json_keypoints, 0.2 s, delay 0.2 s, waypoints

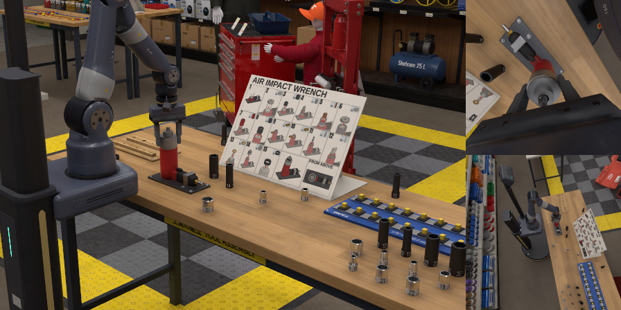R 354 -9 136, 0 0 -100, -91 41 0, 58. Base. Camera -1050 -1661 833, 68 66 -33, 70 -72 0
{"arm": {"points": [353.9, -8.8, 255.8, 390.0, -25.2, 136.0, 318.4, 6.7, 135.6]}, "base": [0.0, 0.0, 0.000]}

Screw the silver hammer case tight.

{"arm": {"points": [354.2, -7.6, 256.5, 364.4, -40.5, 136.5, 343.0, 24.8, 136.5]}, "base": [0.3, 0.3, 0.000]}
